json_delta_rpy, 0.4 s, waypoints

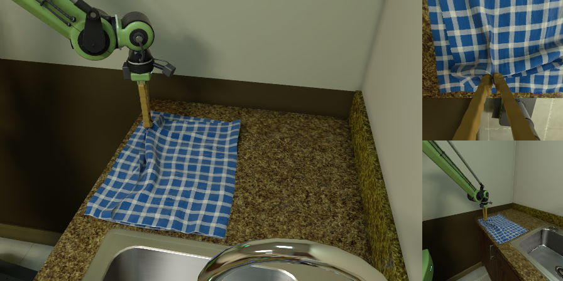R 588 338 967, 0 0 -100, 32 -95 0, 1. Camera 1025 -463 1555, -24 77 -59, 95 30 0

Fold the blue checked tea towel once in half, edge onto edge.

{"arm": {"position": {"x": 20.2, "y": 5.1, "z": -28.8}, "grip": 0.05}}
